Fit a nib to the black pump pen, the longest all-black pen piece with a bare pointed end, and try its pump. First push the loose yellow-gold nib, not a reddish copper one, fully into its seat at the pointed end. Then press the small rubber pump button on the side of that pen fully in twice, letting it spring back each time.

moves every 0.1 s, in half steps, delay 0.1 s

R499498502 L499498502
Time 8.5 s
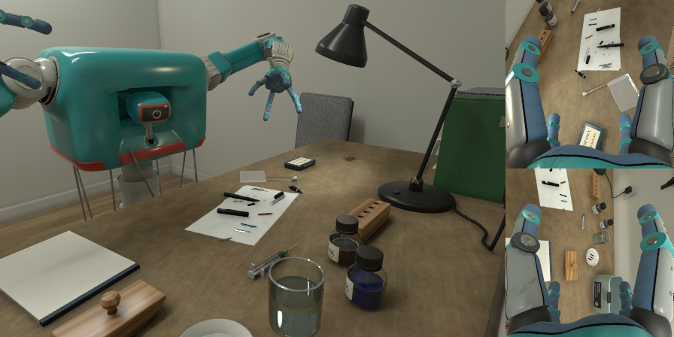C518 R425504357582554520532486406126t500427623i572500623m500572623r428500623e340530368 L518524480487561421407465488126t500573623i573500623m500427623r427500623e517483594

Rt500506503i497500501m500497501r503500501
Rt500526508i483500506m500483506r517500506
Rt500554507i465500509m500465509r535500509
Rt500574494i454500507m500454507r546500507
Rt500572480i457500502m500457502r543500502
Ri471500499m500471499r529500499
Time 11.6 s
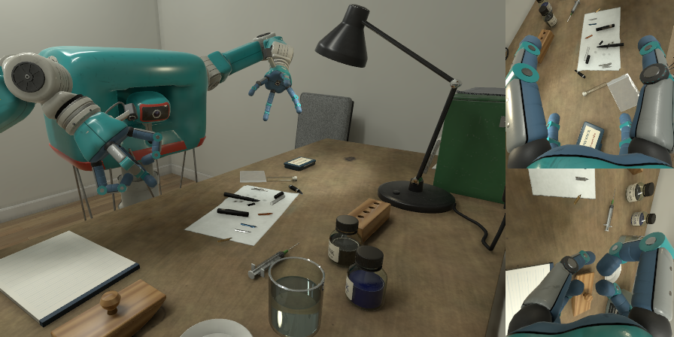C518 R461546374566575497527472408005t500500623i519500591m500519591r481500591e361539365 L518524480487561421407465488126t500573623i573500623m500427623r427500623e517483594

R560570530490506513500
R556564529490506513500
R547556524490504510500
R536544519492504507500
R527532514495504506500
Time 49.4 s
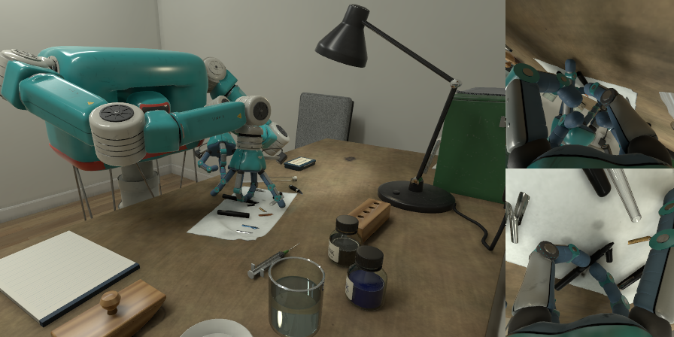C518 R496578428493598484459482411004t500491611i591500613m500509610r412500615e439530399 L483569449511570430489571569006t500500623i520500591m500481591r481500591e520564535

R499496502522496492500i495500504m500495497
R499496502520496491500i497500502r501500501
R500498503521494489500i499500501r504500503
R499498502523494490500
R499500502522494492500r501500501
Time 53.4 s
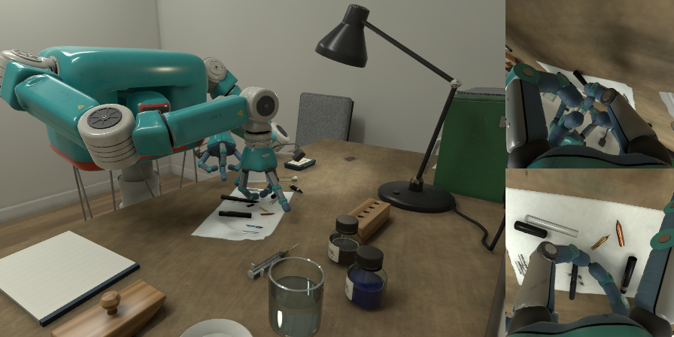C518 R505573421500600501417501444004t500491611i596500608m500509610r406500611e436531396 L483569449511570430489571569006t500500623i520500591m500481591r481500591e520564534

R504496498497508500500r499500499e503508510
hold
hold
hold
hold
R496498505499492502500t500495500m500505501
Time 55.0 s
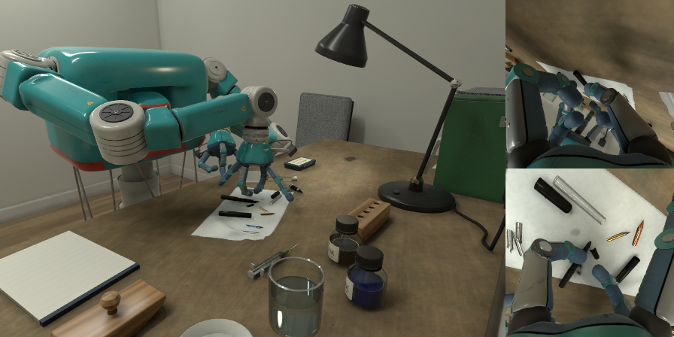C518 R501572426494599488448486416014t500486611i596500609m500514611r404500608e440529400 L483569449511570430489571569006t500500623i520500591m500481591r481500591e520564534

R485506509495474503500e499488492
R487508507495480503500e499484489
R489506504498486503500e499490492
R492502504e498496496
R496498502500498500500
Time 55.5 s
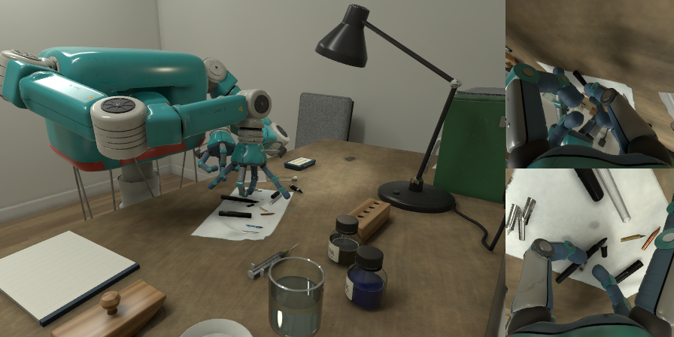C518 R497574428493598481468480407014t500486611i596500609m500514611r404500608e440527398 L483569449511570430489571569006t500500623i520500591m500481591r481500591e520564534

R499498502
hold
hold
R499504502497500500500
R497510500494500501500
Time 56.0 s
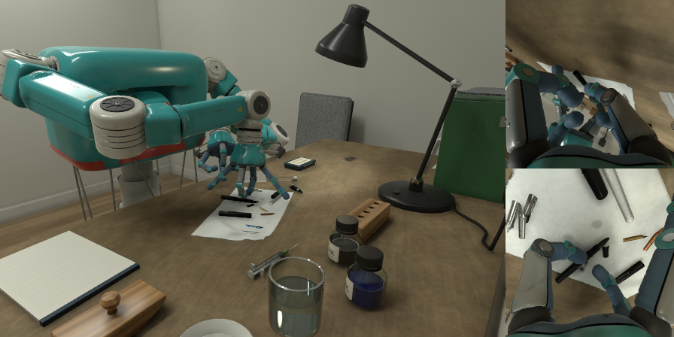C518 R497575428493598481469480407014t500486611i596500609m500514611r404500608e440526398 L483569449511570430489571569006t500500623i520500591m500481591r481500591e520564535

R497512500496500502500
R499508502
R499504502
hold
hold
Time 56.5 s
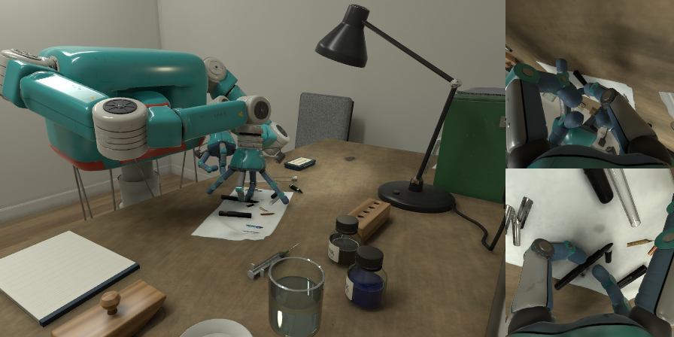C518 R497577428492597479469477408014t500486611i596500609m500514611r404500608e440527399 L483569449511570430489571569006t500500623i520500591m500481591r481500591e520564535

Rt500504500m500496500
Rt500502499i499500501m500498499r501500501
Rt500503498i495500504m500496498r504500503
Rt500501500i501500500m500499500r500500499
Rt500502499i499500501m500497499r501500501
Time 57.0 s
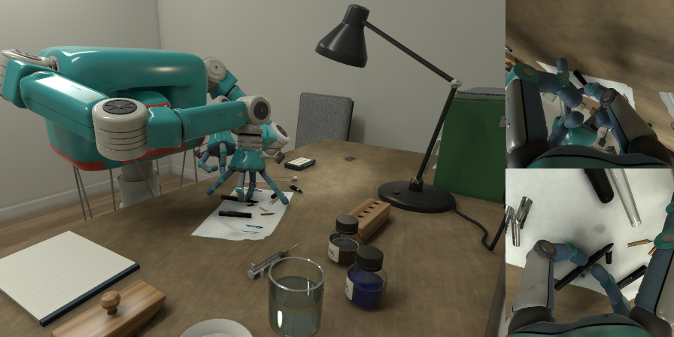C518 R497578428492597479469478408009t500488610i595500609m500511610r405500609e440528399 L483569449511570430489571569006t500500623i520500591m500481591r481500591e520564535

Rt500502501i503500498m500498501r497500498
Rt500501500i501500499m500498500r499500500
Rt500502499i497500502m500497498r503500503
R500496500501500498500t500501500i500500499m500499500r501500500
R498496499512500494500t500502499i500500499m500497498r501500501
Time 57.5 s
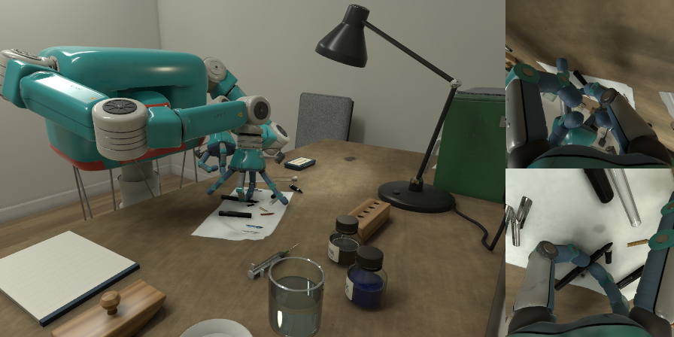C518 R497578428492597479469478408005t500491610i594500611m500509610r404500609e440527399 L483569449511570430489571569006t500500623i520500591m500481591r481500591e520564535

R497496498525500491500i501500500r502500502
R497498495530500491500i499500501m500497498r505500504
R498498496530500491500i499500501
R497498498530500488500i498500501
R497498498530500488500i498500501r504500503
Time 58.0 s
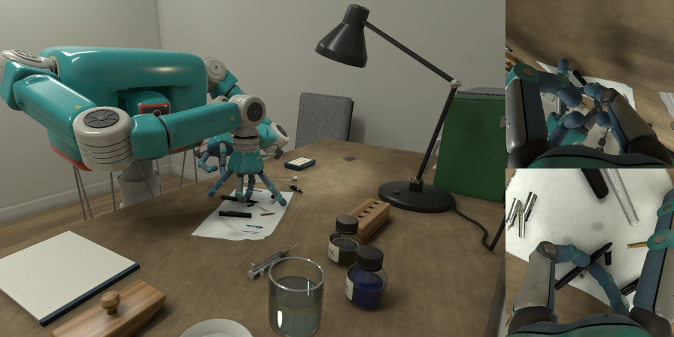C518 R497577428499600497468497405004t500491611i591500613m500508610r408500612e434532392 L483569449511570430489571569006t500500623i520500591m500481591r481500591e520564535

R498498496530500491500r504500503
R500498497527500491500i496500503r504500503
R498498499518500494500i495500503r502500501
hold
hold
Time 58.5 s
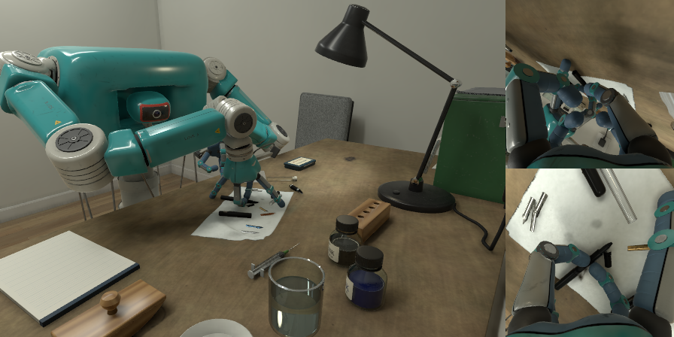C518 R496577427508597524469526408004t500491611i587500616m500508610r414500617e426538387 L483569449511570430489571569006t500500623i520500591m500481591r481500591e520564535

Ri497500501r502500501
hold
hold
R499500502
hold
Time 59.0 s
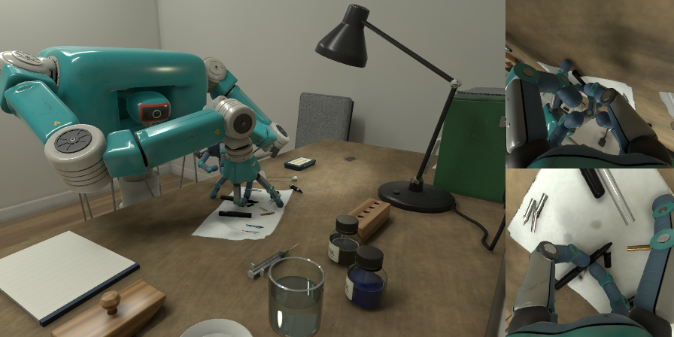C518 R496577428508597525469526408004t500491611i584500617m500508610r416500617e426538387 L483569449511570430489571569006t500500623i520500591m500481591r481500591e520564535

hold
R497500500503500500500
R497502500i500500501
R497502500503500500500t500501499i502500499m500499499r498500499
Rt500498500i506500497m500502501r496500497
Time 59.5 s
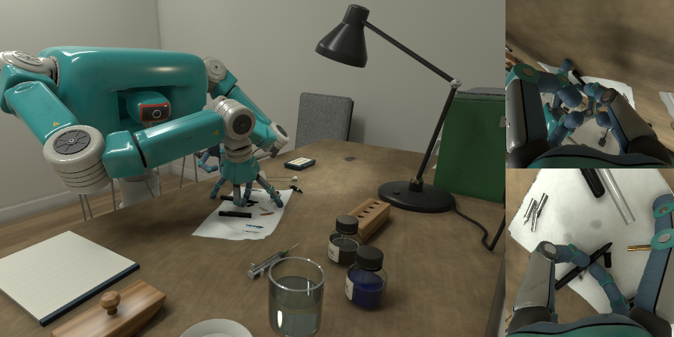C518 R496577428509596526469527409004t500491611i584500617m500508610r416500617e425539387 L483569449511570430489571569006t500500623i520500591m500481591r481500591e520564535

Rt500496500i509500493m500505501
Ri510500493m500505502r493500495
Rm500505502r491500493
R500498500m500505502r491500493
Rm500506502r495500496
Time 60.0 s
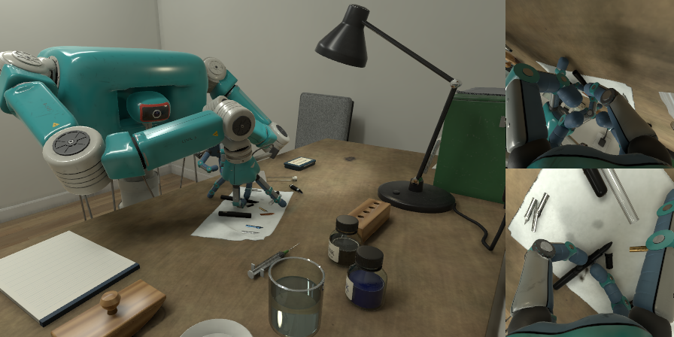C518 R496578428509596526469528409010t500487611i593500611m500510610r409500612e425539387 L483569449511570430489571569006t500500623i520500591m500481591r481500591e520564535

Ri503500497
Rm500505502
Rm500505503
hold
Ri502500498
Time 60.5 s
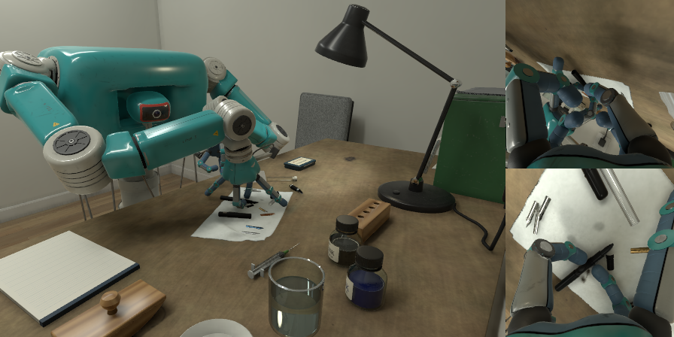C518 R496578428508596526469528409012t500487611i595500610m500513610r403500608e425539387 L483569449511570430489571569006t500500623i520500591m500481591r481500591e520564535

R498494499
R498490499497500500500
R499484502490500503500m500503502
R497482508485498506500m500499500
R485486519479498507500m500497499
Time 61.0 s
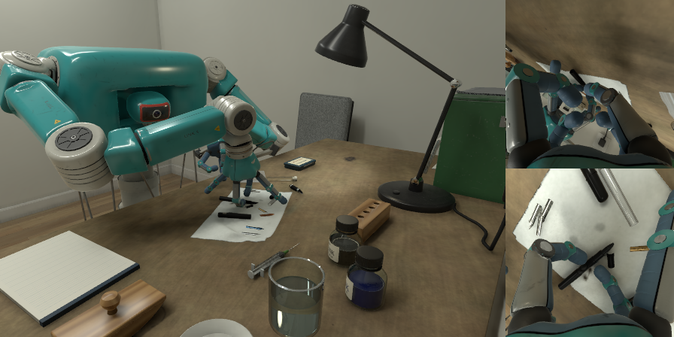C518 R496576427507597521469523408016t500487611i594500611m500517613r404500608e426537387 L483569449511570430489571569006t500500623i520500591m500481591r481500591e520564535

R476492527477500507500m500497498
R472498529479500507500
R474500523483500505500e512490507
R482500514490500503500
R491498505
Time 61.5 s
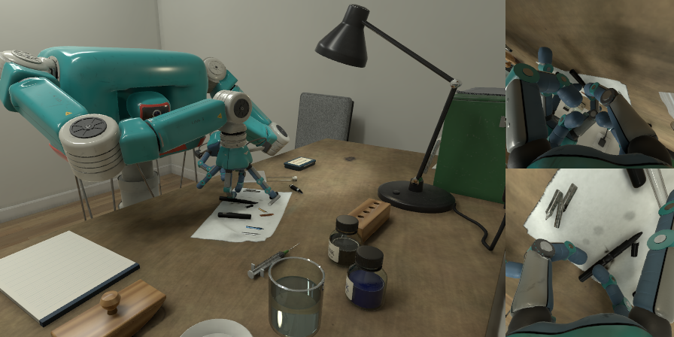C518 R490575433501600504469504405014t500487611i594500611m500514611r404500608e431534390 L483569449511570430489571569006t500500623i520500591m500481591r481500591e520564535

hold
hold
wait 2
R497500498
R497502495
R498504496
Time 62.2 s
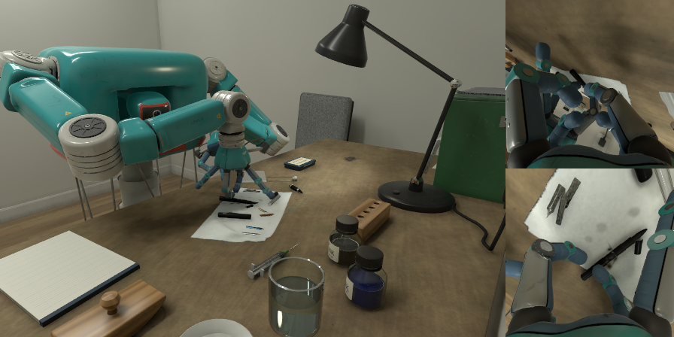C518 R489576433501600503469504405014t500487611i594500611m500514611r404500608e430534389 L483569449511570430489571569006t500500623i520500591m500481591r481500591e520564534

R498504499
R498502499
Rm500500501
R497500498
R497500498i503500497m500501502
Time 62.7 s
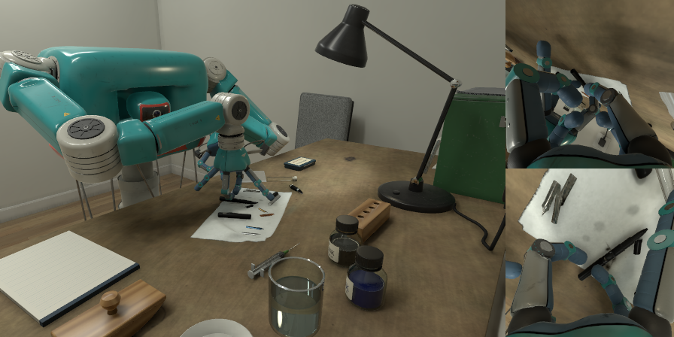C518 R489576432501600503469503405012t500487611i594500611m500512610r404500608e430534389 L483569449511570430489571569006t500500623i520500591m500481591r481500591e520564534

R498500496
Ri502500498m500503503
hold
hold
R498498499m500504504
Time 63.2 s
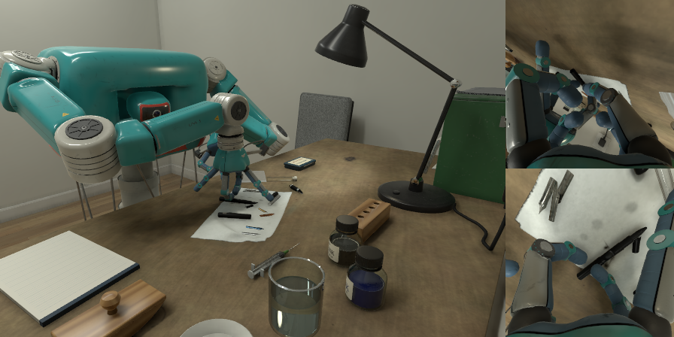C518 R489576431501600503469503405011t500487611i594500611m500511610r404500608e429535388 L483569449511570430489571569006t500500623i520500591m500481591r481500591e520564534

Ri502500498
R498498499m500505504
R498496499
R500494500i502500498m500505503
R499492502
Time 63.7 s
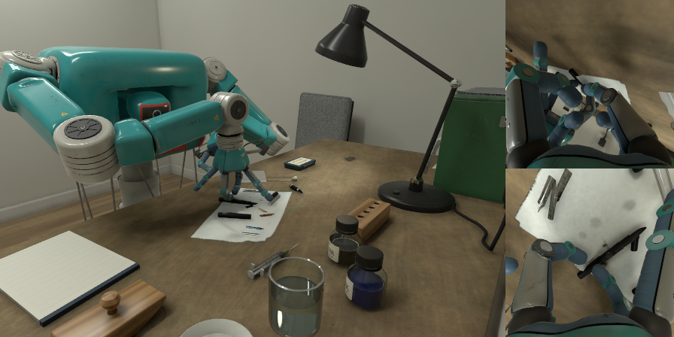C518 R489576431501600503469503405013t500487611i593500612m500514612r404500608e429534388 L483569449511570430489571569006t500500623i520500591m500481591r481500591e520564534

hold
Ri504500496m500501500
Rm500498498
Rm500497498
hold
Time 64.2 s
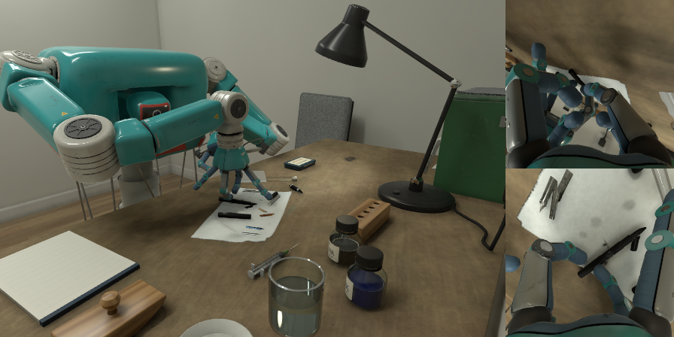C518 R489575431501600503469503405015t500487611i592500612m500516612r404500608e429534388 L483569449511570430489571569006t500500623i520500591m500481591r481500591e520564534

hold
R508492493500508500500m500498499
R520488485499518502500t500504497i503500497m500492495r502500502
R530484478499526502500t500503501i504500496m500496500r501500500
R533484475499532502500t500503498i503500497m500494496r501500501
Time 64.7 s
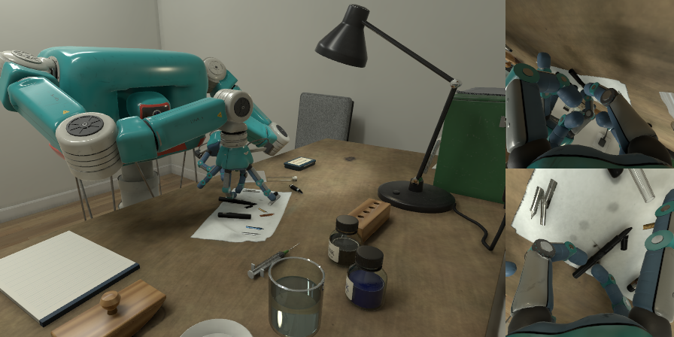C518 R492574428501600503460503408008t500488610i592500612m500510610r404500609e430533388 L483569449511570430489571569006t500500623i520500591m500481591r481500591e520564534

R531490474499534502500t500508495i501500499m500488491r503500502
R530496475497536500500t500501500i504500496m500498500r498500498
R527500478497536500500t500504498i502500498m500495497r500500499
R526500480497536500500t500497503i505500496m500504504r496500497
R524500483498532499500t500498502i504500497m500505504
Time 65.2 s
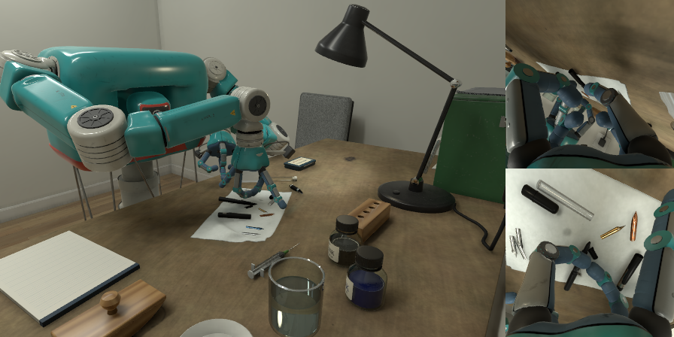C518 R500573421500600501432501426000t500493608i591500613m500504607r408500612e434530392 L483569449511570430489571569006t500500623i520500591m500481591r481500591e520564534

R520500485498528499500t500498503r495500495
R514500488499522502500i503500497r497500497
R509498492499514502500r497500497
R505498497500508500500
hold
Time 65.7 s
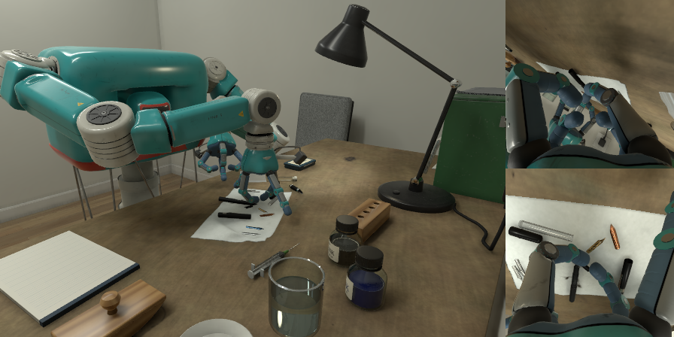C518 R505573418499600500419500442005t500491611i595500609m500509611r407500611e437529395 L483569449511570430489571569006t500500623i520500591m500481591r481500591e520564534

hold
hold
R503506492498498499500
R510514485498496499500
R510516487
R505514494
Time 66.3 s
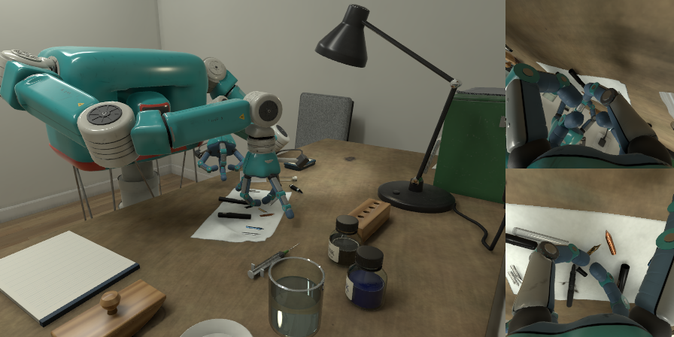C518 R506575416500600500419500442005t500491611i596500608m500509611r406500611e437529395 L483569449511570430489571569006t500500623i520500591m500481591r481500591e520564534

R501512498
R500510500
R499508502
R499508502
R497508500r496500497
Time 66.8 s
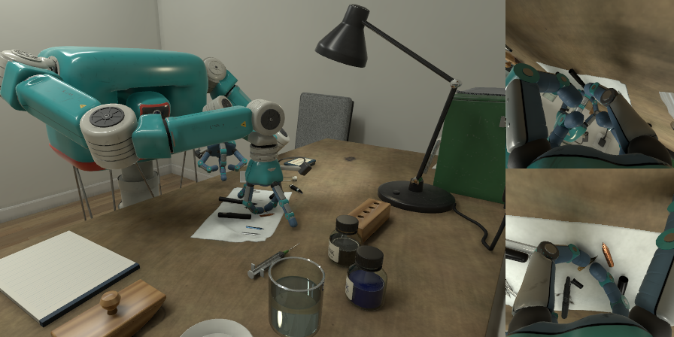C518 R507579415500600500419500441004t500491611i596500608m500509611r406500611e437530396 L483569449511570430489571569006t500500623i520500591m500481591r481500591e520564534

R497508500r496500496
hold
Rm500501502r499500499
Rt500498502r501500501
Rm500502503
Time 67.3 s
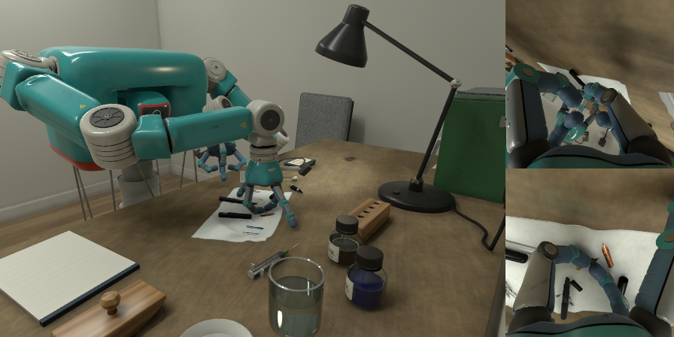C518 R507579415501600500419500441003t500492610i596500608m500508610r402500607e437531396 L483569449511570430489571569006t500500623i520500591m500481591r481500591e520564535

Rt500498503
Rt500498503
Rt500499503m500501503
Rt500503502m500497502
Rt500504501
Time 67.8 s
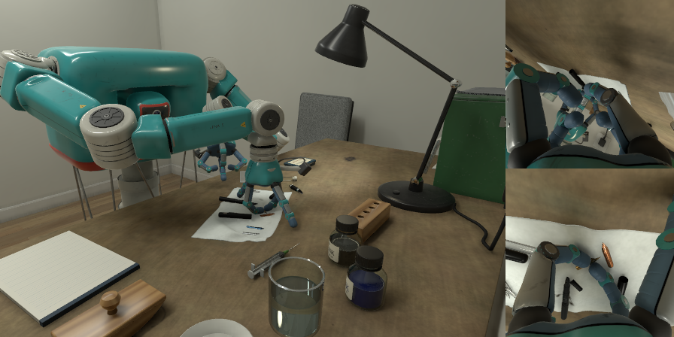C518 R507579415501600500419500441003t500492610i596500608m500508610r404500608e437531396 L483569449511570430489571569006t500500623i520500591m500481591r481500591e520564534

Rt500502501m500498501
R497510500t500503498i499500501m500495497r501500501
Ri497500502r503500502
Ri497500503m500494497r504500503
Ri497500503r504500503
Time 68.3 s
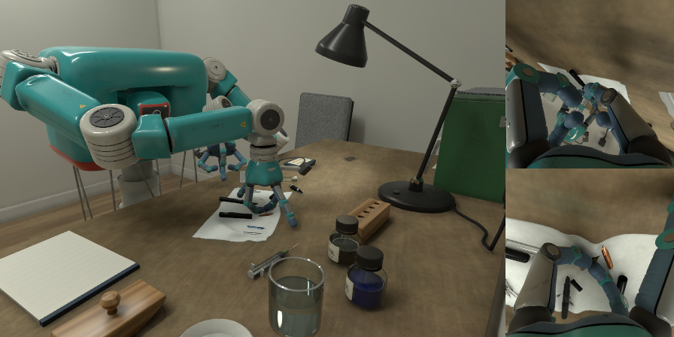C518 R507579415501600500419500441000t500494610i595500609m500507610r405500609e437531396 L483569449511570430489571569006t500500623i520500591m500481591r481500591e520564534

hold
hold
Ri499500500
hold
hold
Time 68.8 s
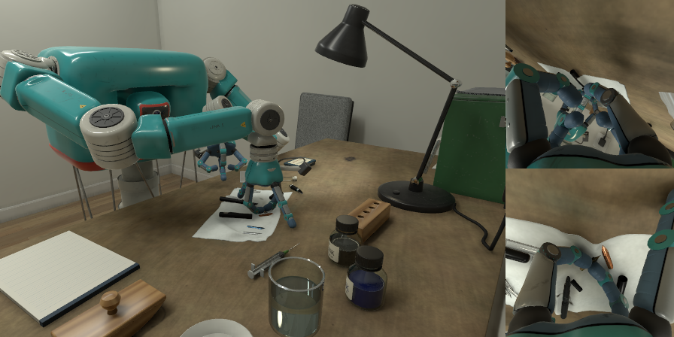C518 R507579415501600500419500441000t500494610i593500611m500507610r406500610e437531396 L483569449511570430489571569006t500500623i520500591m500481591r481500591e520564534

hold
hold
hold
hold
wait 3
R497508500498500506500
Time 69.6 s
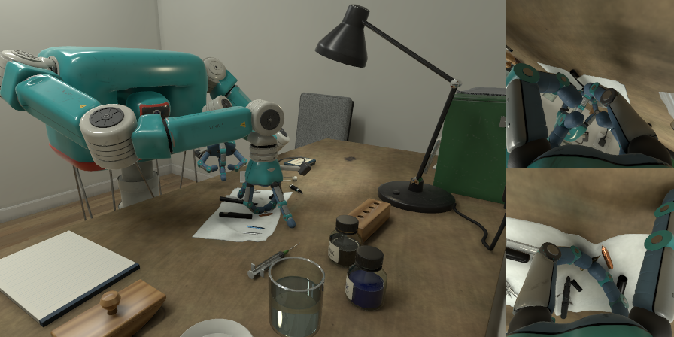C518 R507579415501600500419500441000t500494610i592500612m500507610r406500610e437531396 L483569449511570430489571569006t500500623i520500591m500481591r481500591e520564534

R499508502494500511500
R499508502492500514500
R499508502493500512500
R497506500
R497506500498500503500
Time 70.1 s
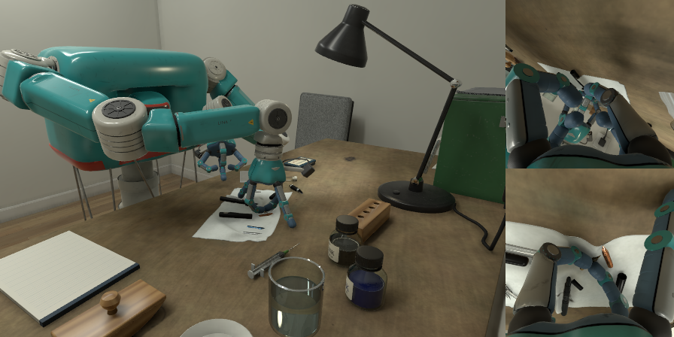C518 R507579415492600494419490442000t500494610i592500612m500507611r406500611e440528401 L483569449511570430489571569006t500500623i520500591m500481591r481500591e520564534

hold
hold
hold
R497506500503500500500
R497504500504500498500
R497504500502500497500
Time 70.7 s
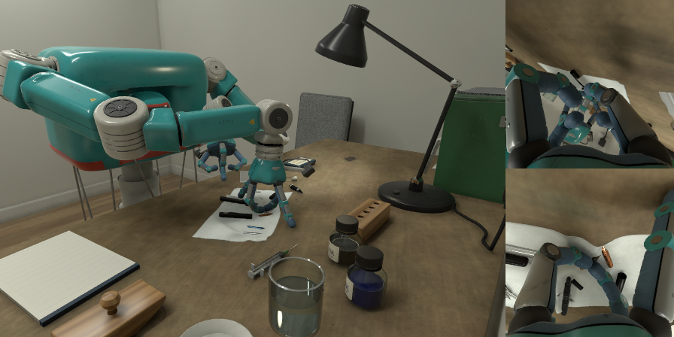C518 R507579415492600494419490442000t500494610i592500612m500507611r407500611e441528401 L483569449511570430489571569006t500500623i520500591m500481591r481500591e520564534

R497504500502500497500
R497502500502500497500
R497502500502500497500
hold
hold
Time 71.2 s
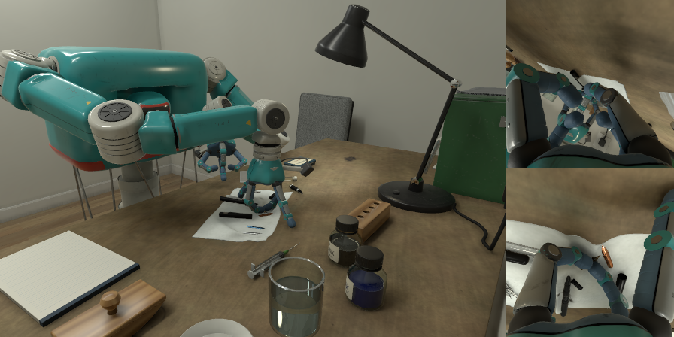C518 R507579415496600496419494441000t500495610i591500613m500507611r407500611e439529399 L483569449511570430489571569006t500500623i520500591m500481591r481500591e520564534

hold
R497502500503500500500e498498493
R497500500504500498500
R498498499502500497500
R498496499502500497500t500502499m500495496r502500502
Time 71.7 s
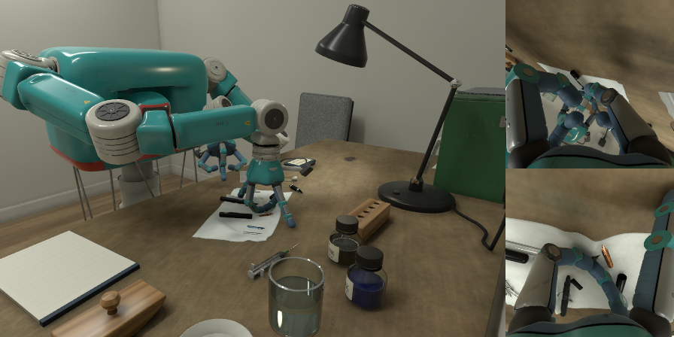C518 R507579415496600498419496441000t500495609i592500613m500506611r407500611e439529397 L483569449511570430489571569006t500500623i520500591m500481591r481500591e520564534

R497496500504500495500t500503499m500494496
R499494502t500503498m500494495r503500502
R499492502t500504498i501500499m500493495r503500502
R499492502t500504497m500492494r503500502
Rt500505497m500491493
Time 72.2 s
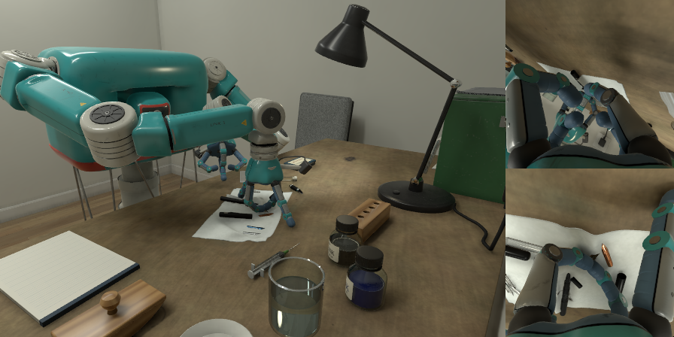C518 R507578415500600500419499441000t500496609i590500614m500505610r410500613e437529396 L483569449511570430489571569006t500500623i520500591m500481591r481500591e520564534

Ri502500498m500490493r502500501
Rt500506496m500490492r502500501
Rt500506495i502500498m500489491r502500501
Rt500507495m500488490r501500501
Rt500507494i503500498r501500501
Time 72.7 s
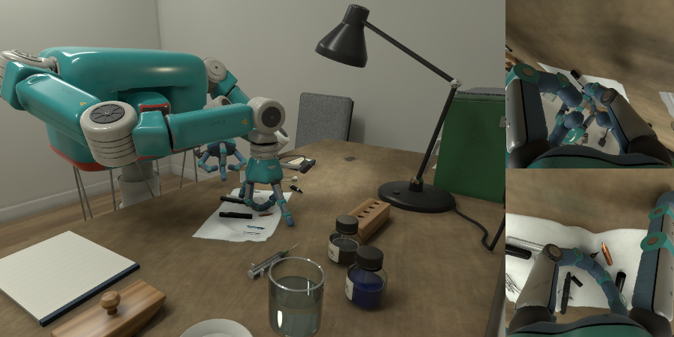C518 R507578415499600500419499441000t500496610i588500616m500505610r413500615e437529396 L483569449511570430489571569006t500500623i520500591m500481591r481500591e520564534

Rt500508494i503500498m500487489r502500502
Rm500486488
Rt500509493i501500499m500485487r503500502
hold
Rt500510492m500484486
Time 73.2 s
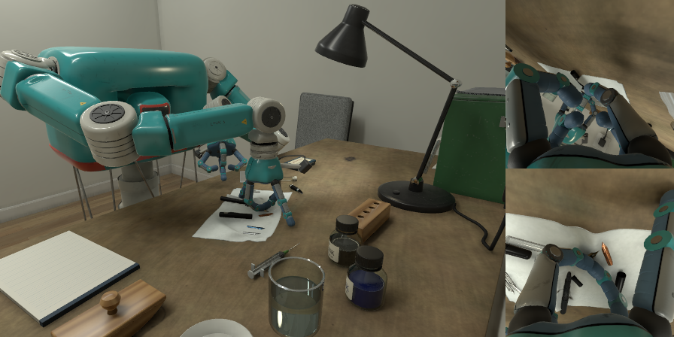C518 R507578415499600500419499441000t500496609i590500614m500504610r413500616e437529396 L483569449511570430489571569006t500500623i520500591m500481591r481500591e520564534

Ri498500501m500483485r503500502
Rt500511491i497500502m500482484r503500502
Rt500511490i496500503m500482483r504500502
Rt500512490i495500503m500481483
Rt500512489i496500502m500480481r504500502
